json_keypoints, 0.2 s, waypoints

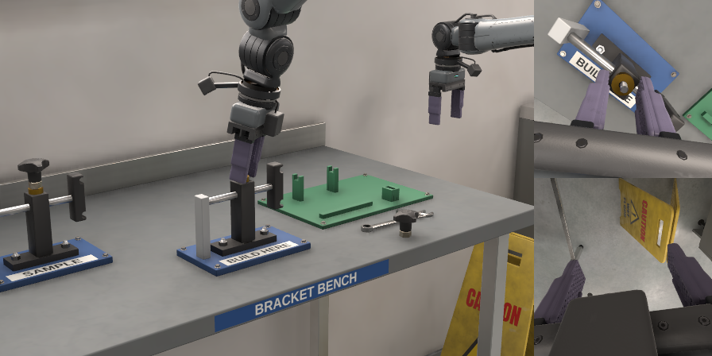R 553 -335 57, 0 0 -100, 0 -100 0, 94. L 374 598 145, 19 8 -98, 35 -94 0, 31. Base. Camera -631 1628 557, 65 -70 -28, -74 -68 -1
{"right": {"points": [552.6, -335.0, 177.2, 552.6, -278.0, 57.2, 552.6, -392.0, 57.1]}, "left": {"points": [350.7, 588.5, 262.9, 382.5, 573.6, 145.3, 364.6, 621.6, 145.5]}, "base": [0.0, 0.0, 0.000]}

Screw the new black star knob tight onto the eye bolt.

{"right": {"points": [552.8, -334.9, 177.4, 552.8, -277.9, 57.5, 552.8, -391.9, 57.4]}, "left": {"points": [344.2, 575.9, 288.2, 376.0, 559.1, 170.5, 356.6, 610.8, 170.8]}, "base": [0.0, -0.1, 0.000]}
